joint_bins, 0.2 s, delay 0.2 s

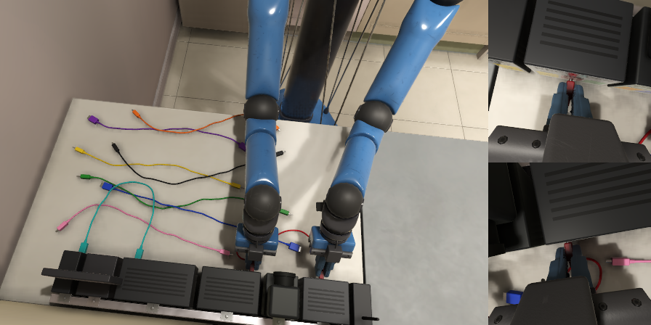R joints -4 43 75 -1 -94 3, 743 -176 40, 42 0 -91, 1 -100 0, 10. L joints -22 44 71 -12 -84 21, 740 -1 41, 55 1 -84, 1 -100 0, 10. Torso joints 548. Base. Camera 851 -213 888, -41 -2 -91, -11 99 3

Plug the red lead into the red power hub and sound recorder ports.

128 133 117 128 134 128 0 129 133 116 129 134 128 0 128 127 128 128
